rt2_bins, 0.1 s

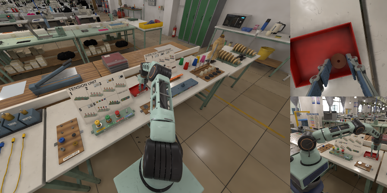R 665 -334 27, 18 0 -98, 8 -100 1, 43. Base. Camera -13 90 726, 58 -39 -71, -56 -83 0

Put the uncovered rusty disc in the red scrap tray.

0 128 128 128 128 128 128 152 128 128 128
